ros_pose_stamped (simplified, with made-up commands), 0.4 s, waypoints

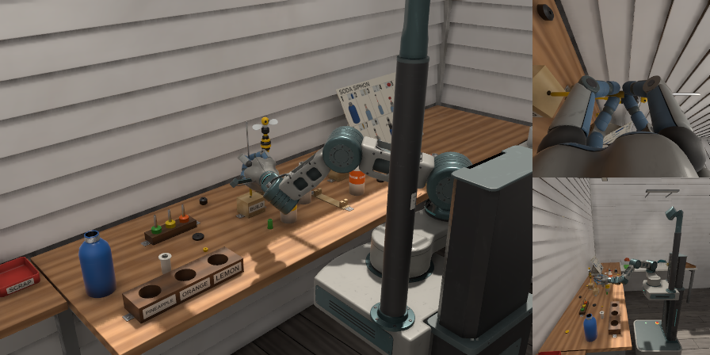R 697 -25 181, 96 -27 -2, -18 -68 71, 13, tips 0 -16 156, 16 0 157, 0 16 157, -17 0 157. Base. Camera -640 900 859, 73 -54 -41, -61 -80 -3
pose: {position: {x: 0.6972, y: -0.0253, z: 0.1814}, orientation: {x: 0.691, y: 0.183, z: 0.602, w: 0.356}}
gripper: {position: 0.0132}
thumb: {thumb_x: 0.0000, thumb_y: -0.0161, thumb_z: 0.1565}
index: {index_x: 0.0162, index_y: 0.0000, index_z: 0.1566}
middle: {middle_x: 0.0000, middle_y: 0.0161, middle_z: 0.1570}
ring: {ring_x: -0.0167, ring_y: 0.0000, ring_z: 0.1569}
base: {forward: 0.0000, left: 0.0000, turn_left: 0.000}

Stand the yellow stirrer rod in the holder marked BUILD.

pose: {position: {x: 0.6988, y: -0.0247, z: 0.1765}, orientation: {x: 0.697, y: 0.183, z: 0.599, w: 0.350}}
gripper: {position: 0.0000}
thumb: {thumb_x: 0.0000, thumb_y: -0.0129, thumb_z: 0.1549}
index: {index_x: 0.0148, index_y: -0.0010, index_z: 0.1564}
middle: {middle_x: -0.0010, middle_y: 0.0137, middle_z: 0.1555}
ring: {ring_x: -0.0124, ring_y: -0.0020, ring_z: 0.1545}
base: {forward: 0.0001, left: 0.0000, turn_left: 0.001}
